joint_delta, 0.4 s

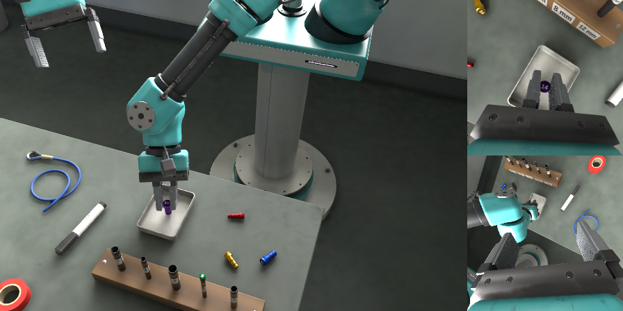R joints 0 20 102 15 30 135, 634 -282 319, 48 42 -77, 51 -85 -14, 94. L joints -26 70 73 104 -44 101, 710 -102 42, 58 21 -79, 34 -94 0, 17. Camera 1173 179 788, -63 -19 -75, -29 96 0

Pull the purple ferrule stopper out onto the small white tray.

L502502498506502494519
